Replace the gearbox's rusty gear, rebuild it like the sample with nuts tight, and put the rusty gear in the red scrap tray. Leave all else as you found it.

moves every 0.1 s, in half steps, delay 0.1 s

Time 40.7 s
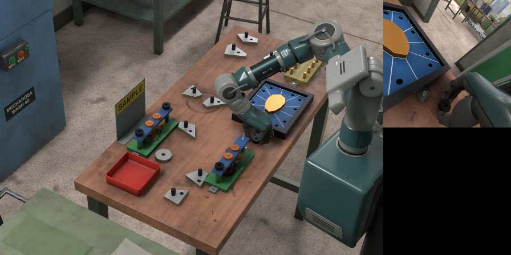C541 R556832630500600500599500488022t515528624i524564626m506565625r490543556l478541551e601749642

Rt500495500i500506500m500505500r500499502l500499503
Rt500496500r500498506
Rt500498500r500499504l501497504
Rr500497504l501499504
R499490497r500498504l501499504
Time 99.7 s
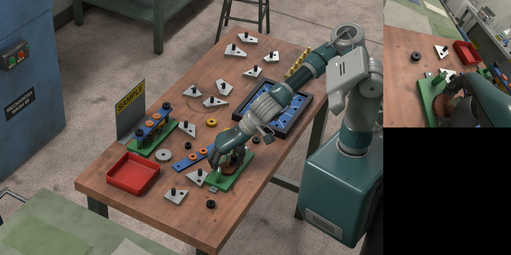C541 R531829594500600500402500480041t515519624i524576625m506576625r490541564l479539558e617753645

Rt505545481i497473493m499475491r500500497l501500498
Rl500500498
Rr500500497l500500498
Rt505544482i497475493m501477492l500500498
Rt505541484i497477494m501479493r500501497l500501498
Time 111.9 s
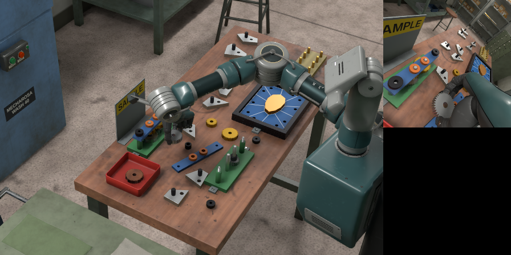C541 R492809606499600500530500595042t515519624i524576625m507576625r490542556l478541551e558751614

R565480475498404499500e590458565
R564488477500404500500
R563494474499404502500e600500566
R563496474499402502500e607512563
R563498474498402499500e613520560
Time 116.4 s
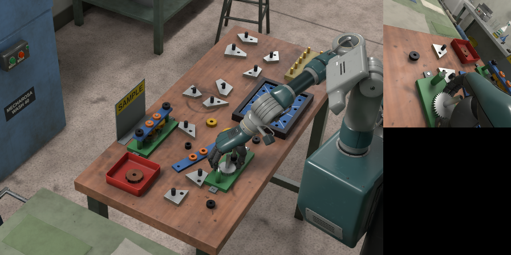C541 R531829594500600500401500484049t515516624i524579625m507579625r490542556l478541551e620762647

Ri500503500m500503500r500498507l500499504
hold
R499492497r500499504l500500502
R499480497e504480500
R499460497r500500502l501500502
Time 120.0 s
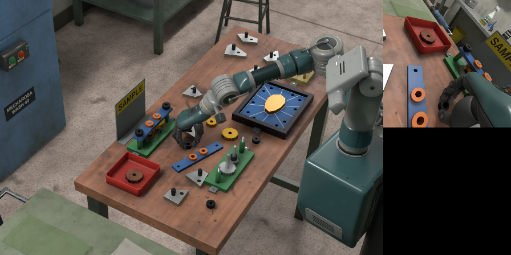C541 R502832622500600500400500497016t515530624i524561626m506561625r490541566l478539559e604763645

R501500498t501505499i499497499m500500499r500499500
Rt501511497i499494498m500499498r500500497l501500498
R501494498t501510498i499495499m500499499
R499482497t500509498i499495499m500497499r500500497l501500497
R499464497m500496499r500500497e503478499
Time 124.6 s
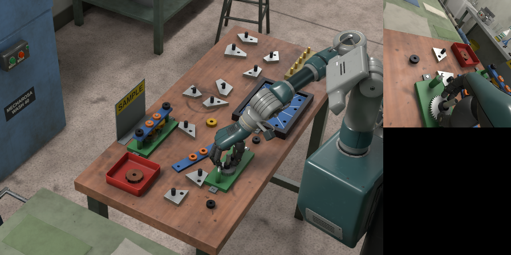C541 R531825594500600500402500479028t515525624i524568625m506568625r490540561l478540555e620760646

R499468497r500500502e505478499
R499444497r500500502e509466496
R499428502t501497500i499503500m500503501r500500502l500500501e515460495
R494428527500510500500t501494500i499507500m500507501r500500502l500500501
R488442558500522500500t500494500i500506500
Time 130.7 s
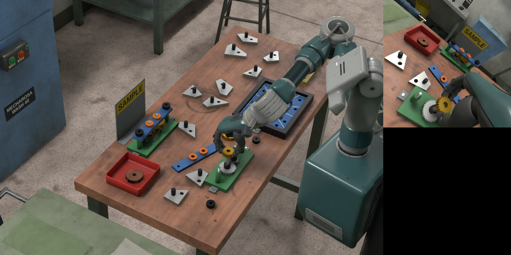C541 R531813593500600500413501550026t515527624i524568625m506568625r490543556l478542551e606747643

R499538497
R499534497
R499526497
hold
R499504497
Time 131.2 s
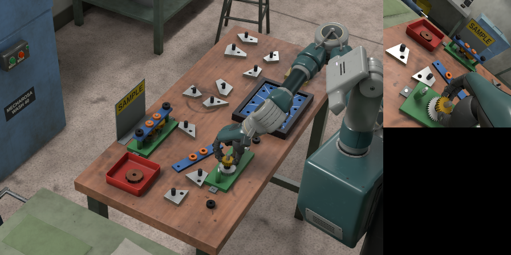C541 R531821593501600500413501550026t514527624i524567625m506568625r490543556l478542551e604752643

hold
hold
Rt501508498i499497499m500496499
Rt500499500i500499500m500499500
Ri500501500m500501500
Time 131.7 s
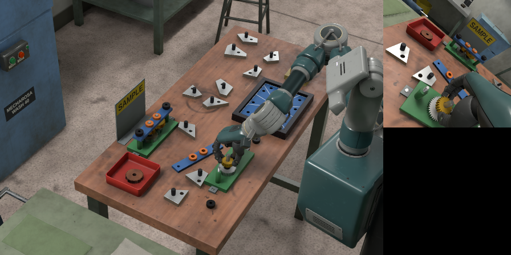C541 R531822593500600500413500550026t514527624i523568625m506568625r490543556l478542551e604753643

Rt500499500i500502500m500502500
Rt500499500i500503500m500503500
Rt500498500i500503500m500503500
Rt501495500i500505500m500504500r500498504l500499503
Rt501495500r500499503
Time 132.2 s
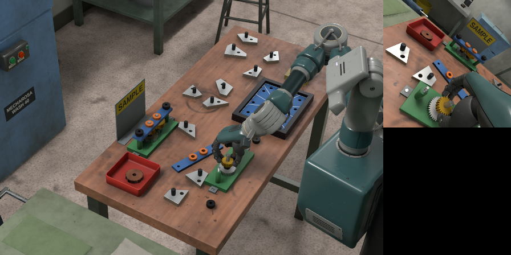C541 R531822593500600500413500550033t514524624i524571625m506572625r490543556l478542551e604753643

Rm500502500r500498507l501498506
Rm500501500r500500504l501499503
R501492498r500500504
R501480498t500499500r500500502l500500502
R501462498r500500502e513472498
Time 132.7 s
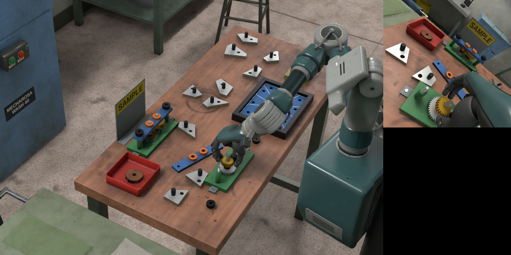C541 R531820593500600500413500550041t515519624i524575625m506575625r490541564l478540557e604752643

R499442497r500500502
R502438517t500494500i500506500m500506500l501500502
R504452553t500491500i500509500m500509500r500499501
R510474587
R511488601
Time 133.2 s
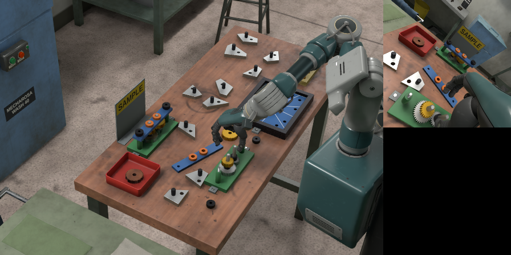C541 R531809600500600500413500550054t515512624i524581625m507582625r490541566l479539559e611746643

R512498604
R510500603
R511512601502500501500e565524498
R510528596e554526498
R508546578e535526499
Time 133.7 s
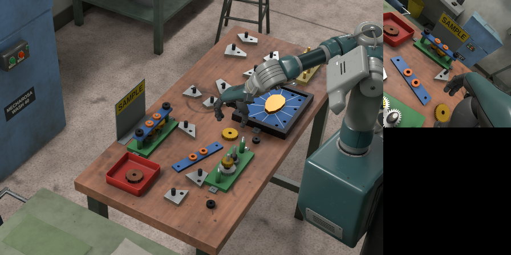C541 R534809627501600500413501550059t515510624i524583625m507584625r490540566l479539559e632751645

R505560551
R504558525
R502546508
R503528499
hold
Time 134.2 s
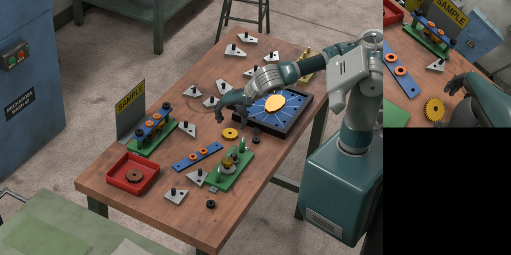C541 R535822637501600500413501550059t515510624i524583625m506584625r490540566l479539559e636757645

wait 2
R499498497
hold
R499504497
R499514497
R499524497
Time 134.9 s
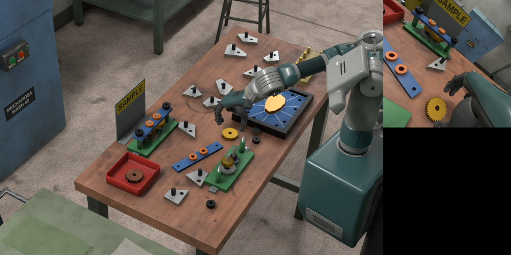C541 R535824637500600500413500550059t515510624i524583625m506584625r490540566l479539559e636758645

R499534497
R500536496t500507500i500494500m500494500
R500530496t500512500i500488500m500489500
R501518498t500505500i500498500m500499500
Rt501511499i500496500m500496499r500500498l500500498
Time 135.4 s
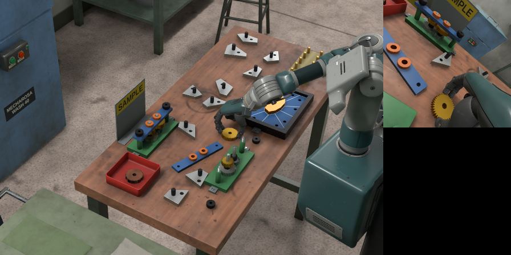C541 R535831637500600500413500550044t515517624i524576625m506577625r490540566l479539559e635761646

Rt501518497i499494499m500494498r500500497
Rt502521496i499490499m499490498r500500497l501500497
Rt501519496r500500497
Rt501520495i499488498m500489497r500500497l501500498
R500488496r500500497l500500498
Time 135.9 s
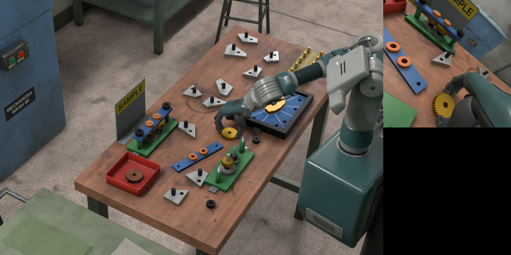C541 R535832637500600500413500550042t515520624i524576625m506577625r490540562l479539556e635762646

R499474497r500500497l500500498
R499448497
R500428496r500501497l500501498e512470495
R498406483e510460494
R498400467e507462495
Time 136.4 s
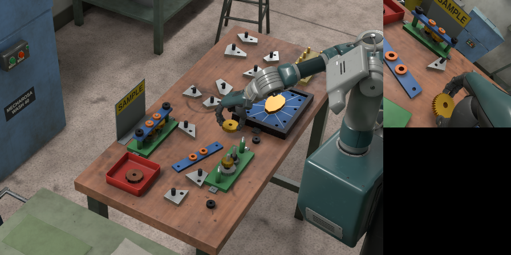C541 R535821637500600500413500550041t515520624i524576625m507577625r490541558l479540553e636758645

R499414437r499501499l500501499e493464496
R502438411e479466497
R501466393e463470500
R502486388r500501499l500501499e453474501
R502500395
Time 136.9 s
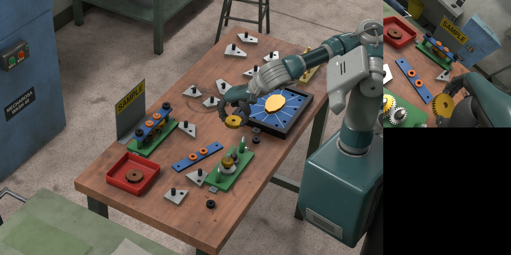C541 R536805615500600500413500550041t515520624i524576625m507577625r490542556l478542552e629748644

R502508411
R503518442
R502524471498500499500
R501518489
hold
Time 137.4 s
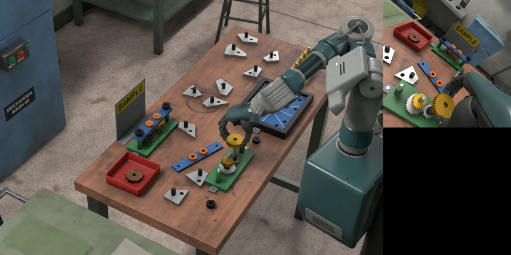C541 R536809603500600500413500550041t515520624i524576625m507577625r490542556l478542551e620747644

hold
hold
R499504497500492500500
R499512497500486500500
R501522498500488500500t503520496m499489498r500501500
R502526497
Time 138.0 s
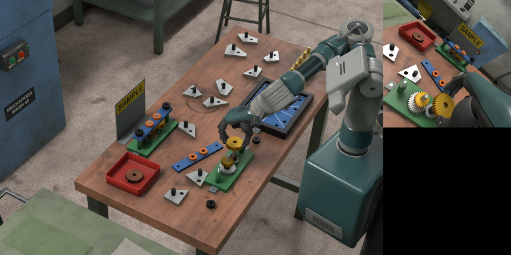C541 R536812603501600500410501544041t515520624i524576625m506577625r490543556l478542551e621749645

R500534496
R499540497
R499536497
R501526498t501522495
R500514496
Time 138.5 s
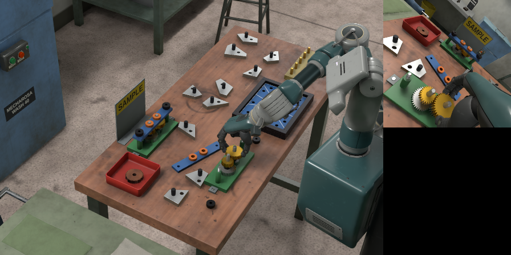C541 R536820602501600500410501544041t516519624i524575625m506576625r490543556l478542551e620754646

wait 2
R501502498
hold
Rt500511498i499495499m500495499
Rt500499500i500499500m500499500
Ri500501500m500501500
Rt500499500i500502500m500502500
Rt500499500i500503500m500503500
Rt500498500i500503500m500503500
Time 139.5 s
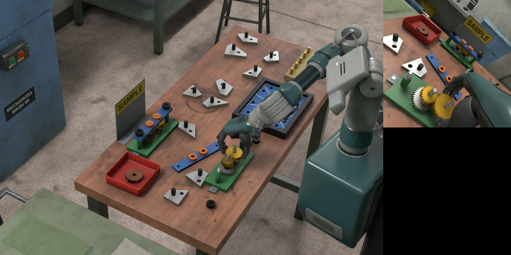C541 R536821602500600500410500544045t515517624i524577625m506578625r490543556l478542551e619755646

Rt500492500i500506500m500506500r500498503l501498502
Rt500493500m500504500r500497504l500499503
Rt500496500r500498506l501498505
Rt500499500l500499504
R499490497
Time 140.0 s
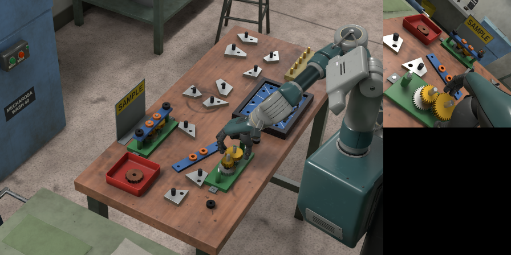C541 R536822602500600500410501544058t515510624i524583625m506583625r490540560l478540554e619755646

R499476497r500500502l500500502e506480497
R497454498t500506500i500495500m500495500r500500504l501499503
R491432500500502500500
R467434509500514500500i500495500m500495500r500500502
R429458519500532500500t500504500i500495500m500495500
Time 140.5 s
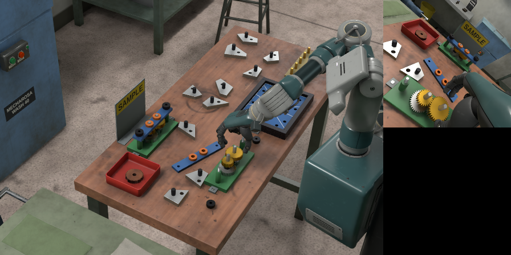C541 R535813603500600500410501544051t515514624i524580625m506580625r490540566l479539559e620749645

R399492528501546498500t500504500
R388518531501550498500t500499500i500500501m501500500
R407540525503542499500t500506499i500497500m500497499r500500499e397512478
R438562515502528501500t500501500i500498500m500499500r499500500e423524481
R468568507502516501500t500506499i500496499m500497499r500500499
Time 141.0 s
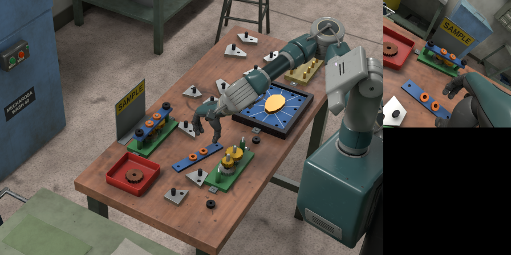C541 R513812609501600499430501572043t515518624i524576626m506575625r490540566l479539559e597747640

R489558503t500499501i500501500m500500501r500500501
R498534499i500501500
R502516497
hold
hold
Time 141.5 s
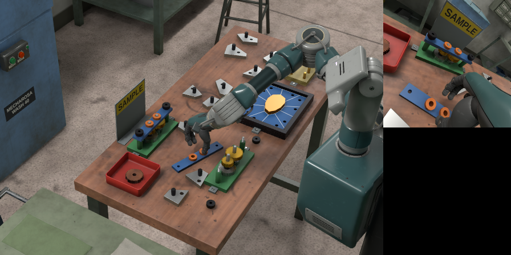C541 R509823610500600500436500576040t515519625i524574625m506574626r490540566l479539559e590752639

hold
R499508497
R501520498500502500500
R501534498
R501538498
R500534496
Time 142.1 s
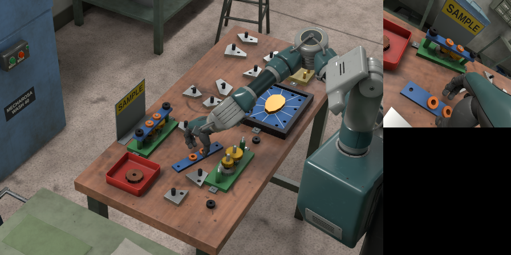C541 R509827610500600500436501577040t515519625i524574625m506574626r490540566l479539559e590754639

R500524496
R500514496
hold
Rm500501500
Rt500504499i500497500m500497500
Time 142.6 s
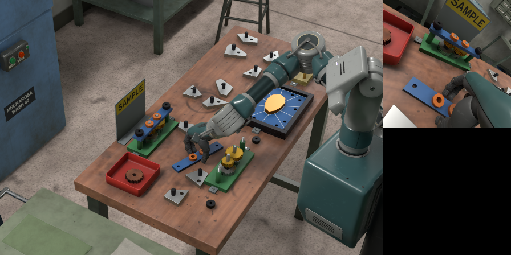C541 R509832610500600500436500577040t515519625i524574625m506574625r490540566l479539559e588757639

Rt500510499i500492500m500492500
Rt500503499i500496500m500498500
Rt500508499i499496499m500498499r500500498l500501499
Rt501517496i499493498m500494497r500500497l500500498
Rt503526492i499488497m500489496r500500497l501500497
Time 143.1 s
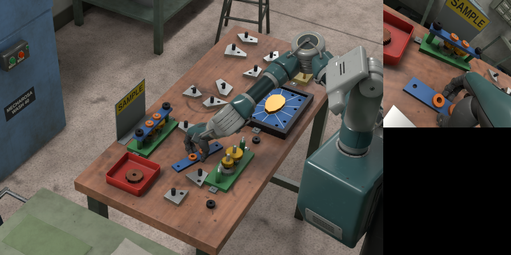C541 R509832610500600500436500577030t515526624i523571625m506570625r490540565l479539559e588757639

Rt503524492i499488497m500488496r500500497l501500497
Rt502525492i499486497m500486496r500500497
Rr500500497l500500498
Rm499486495r500500497l500500498
Rt502525491l500501498
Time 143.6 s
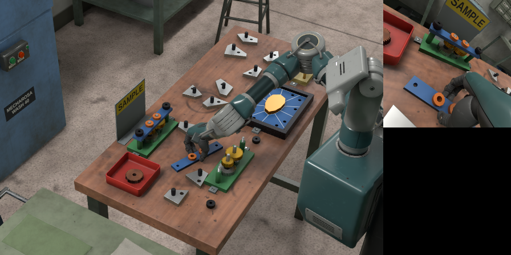C541 R509832610500600500436500577026t516528624i524569625m507569625r490540561l479539555e588757639

Rr500501497l500501498
R502498497
R502486497r500501498l500501498
R502468497
R499444497
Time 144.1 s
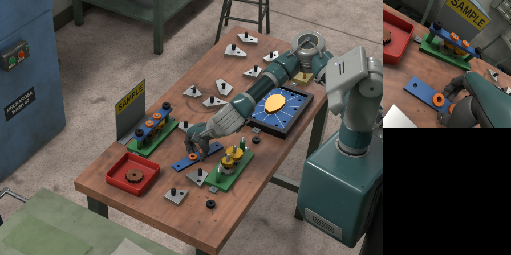C541 R509831610500600500436501577026t515528624i524569625m506568625r490541557l478541552e589757639

R502424497i498488497r499501499l500501499
R503402495502498501500t502528490i498486496m500486495
R520408489500490500500t501509497i499494499m500495500r500501499
R543420476500480500500i499494499r500502499
R553448472500478500500t498481507i501505502m500507504r500498507l501498506
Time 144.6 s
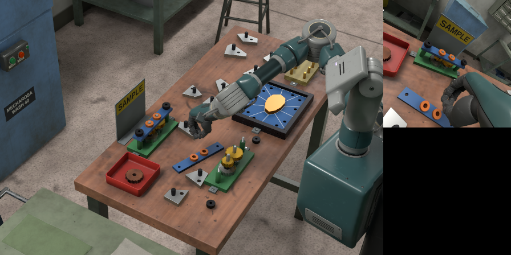C541 R512811609500600500433500574000t517550617i522558623m506555621r490542556l478542551e593747639

R531474481i501505502
Rr500499506
R498502496r500500502
Rr500500502l500500502
Rr500500502
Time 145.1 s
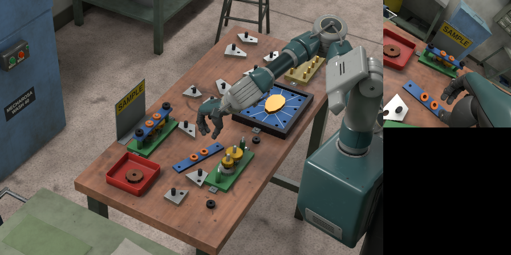C541 R517807606500600500427500569016t515531624i523563625m506562625r490540563l479540557e600744640

R499502497t500495500i500504500m500505500r500500502l500500502
R494510499499502502500t500490500i500510500m500510500
R486524504498506503500t500489500i500511500m500511500r500500501
R481540510500510504500l500499501
R475550511499512506500
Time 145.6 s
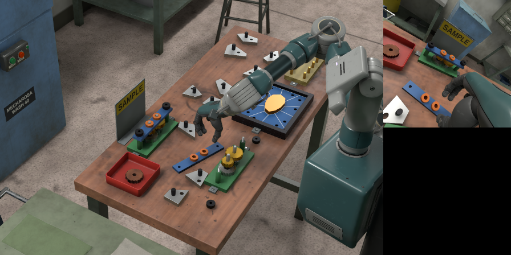C541 R516810607498600499429500571036t515521624i523573625m506573625r490540566l478540559e599746641

R476556509497512505500
R479558509497512505500l501500500
R485556505
R493554500500504504500
R498550499
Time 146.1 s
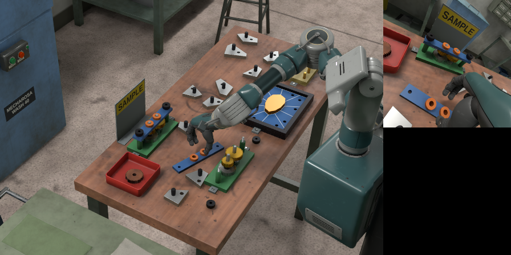C541 R510824610495600497435498576040t515519624i523574625m506574625r490540566l479539560e594754641

R501542498
R501532498
R500522496
R500512496
Rm500501501
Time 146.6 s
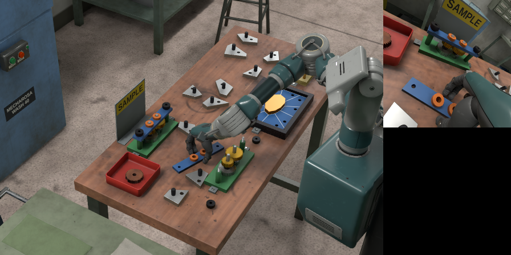C541 R510832610493600498436498577040t514519624i523574625m506574624r490540566l479539560e593760641

Rt501504500i500498500m500499501
Rt501511499i500495500m500496500r500500497l500500498
Rt502519496i499491498m500492498
Rt502520495i499490498m500490498r500500497l501500497
Rt502517495i499490498m500491498r500500497
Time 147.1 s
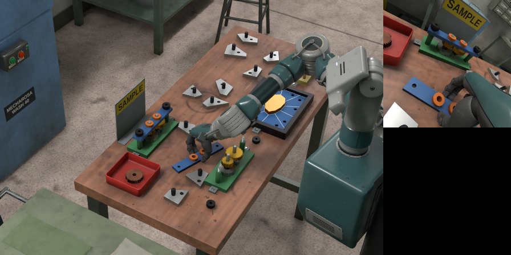C541 R510833610493600498436497577028t515527623i523570625m506571624r490540563l479539558e592760641

Rr500500497l501501497
Ri499490498r500500497
Rt501517496i499490498r500500497l500500498
Rr500501497l500500498
hold
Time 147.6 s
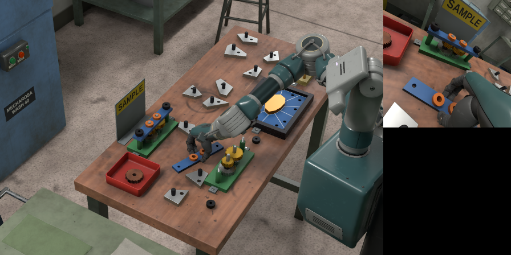C541 R510832610493600498436497577027t515528623i523570625m506570624r490540559l479540554e592760641

R501502498
R501496498m500492498r500501498l500501498
R501490498
R502484497
R500472496r499501499l500501499
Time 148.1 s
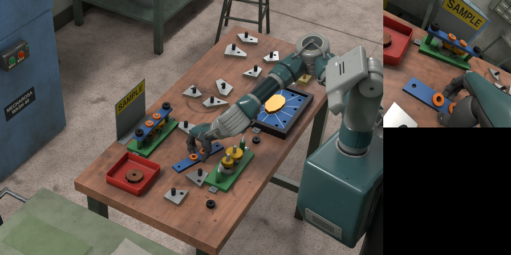C541 R510832610494600497436498577027t515528624i523569625m506570624r490542556l479541551e593760641

R499456497t502520494i499488497m500490497
R499436497
R501418498e514450496
R509406492500496500500
R531408481500486500500
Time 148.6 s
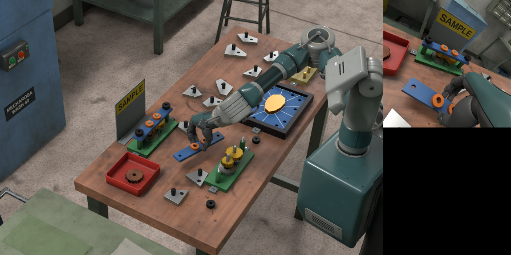C541 R510818610493600497436498577026t515527624i523568625m507569625r490542556l478542551e595753641

R556422470500476500500
R578450460500468500500
R586478455500464500500
R578500457500464500500
R562510464500472500500
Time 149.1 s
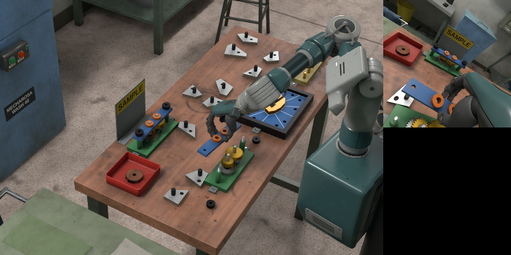C541 R527806602494600496419498559026t515527624i523568625m507569625r490542556l478542551e610746643

R536518477498484499500
R516522488498492499500e517508503
R503514495e506504501
hold
hold
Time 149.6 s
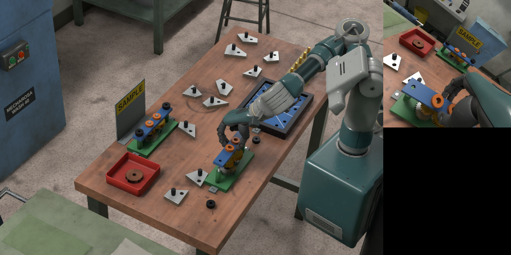C541 R534810598495600495413498550026t515527624i523568625m507568624r490542556l478542551e618749645

R501498498500502496500
R498500499499502490500
R497502498498504487500t503521494i499490498r500501500
R497504498498504487500
R499506497
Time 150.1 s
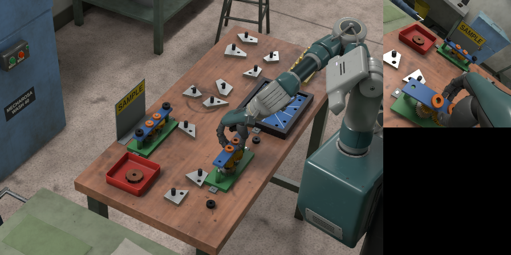C541 R534811598501600494414504552026t515527624i524568625m507569625r490543556l478542551e616748644

R499510497
R502514497
R502514497
R499514497
R502516497t501514495i499489497m499490497
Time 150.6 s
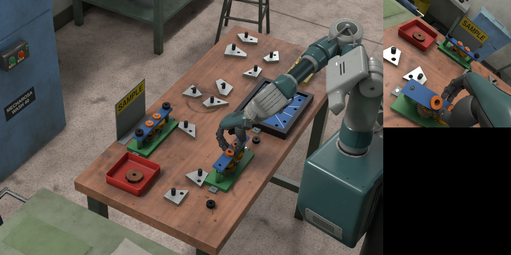C541 R533814598503600494415506552010t516540621i523565625m507565624r490543556l478542551e614749644

R505518496
R505520496
R505516496m500491497
R506510494i499490497m500490497
hold
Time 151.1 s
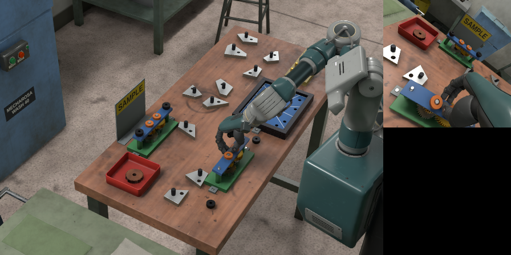C541 R533817599503600494415506552004t516545619i524564625m506564624r490543556l478542551e613751645

Rt500503499
Rt500502500i498491498m499492497
Rt500500501i498492498m499493498r500500501l500500501
R505502496t499492503i499498499m500498499r500499502
R504496498501500498500t499482505i500503500m500503500r500498505l501498505
R505490496504500500500t499479505i500505500m500505500r500498508l501498507
